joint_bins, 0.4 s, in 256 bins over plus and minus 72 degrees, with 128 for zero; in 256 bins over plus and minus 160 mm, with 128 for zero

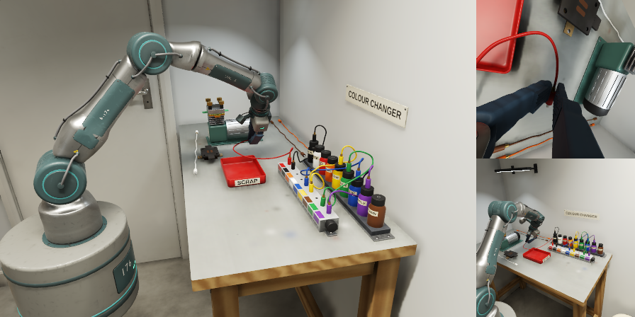R joints -28 38 80 35 64 -4, 538 418 69, -20 47 -86, -22 83 51, 9. Torso joints 36. Base. Camera 578 -800 506, -7 92 -39, 100 6 -4

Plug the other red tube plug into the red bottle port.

143 117 134 164 137 147 0 128 128 128 128
